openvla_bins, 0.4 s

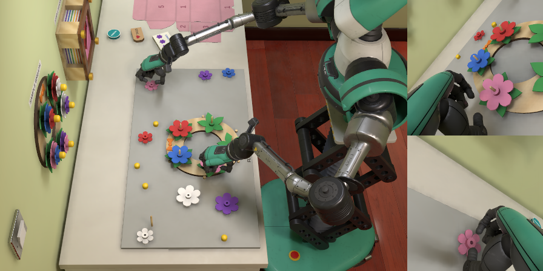R -196 -198 2063, -3 64 76, -98 -16 11, 15, tips 17 26 106, 17 68 108, 6 44 74, -10 40 66, -21 39 60. L 40 107 1759, -3 64 77, 95 26 -18, 16, tips 17 -25 107, 17 -68 108, 6 -43 74, -10 -41 66, -22 -40 59. Base. Camera 1491, 2 -64 -77

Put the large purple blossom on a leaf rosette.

128 128 128 128 128 128 42 128 128 128 128 128 128 128 128 128 128 128 128 128 128 128 145 182 109 129 105 101 42 128 128 128 128 128 128 128 128 128 128 128 128 129 129 129 128 128 128
